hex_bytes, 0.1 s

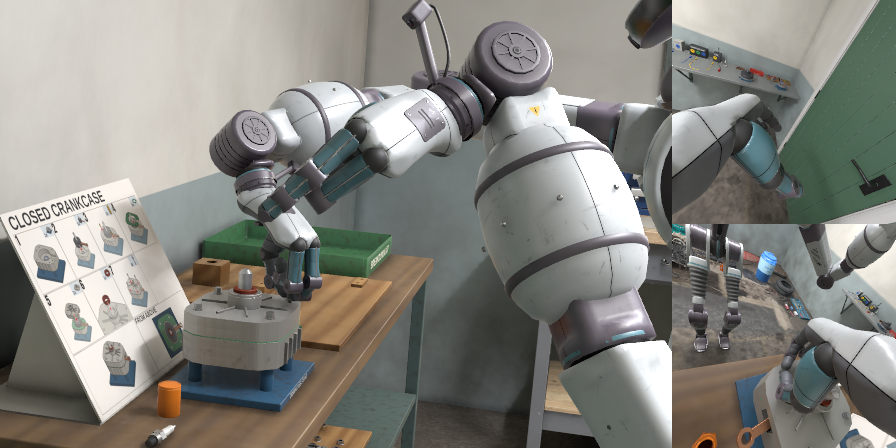R -47 395 1572, 0 100 2, 58 2 -81, 0, tips 24 45 133, 29 70 135, 9 54 90. L -34 149 998, -78 61 14, 14 -4 99, 68, tips 21 2 153, 21 -118 155, 9 -54 93. Base. Camera 1380, 1 17 99, 100 -7 0

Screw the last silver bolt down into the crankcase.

7FC7FF80C800806A58FFF8008008008008008008007F87F28008008008008008006E1800800800800800800800800800800800800
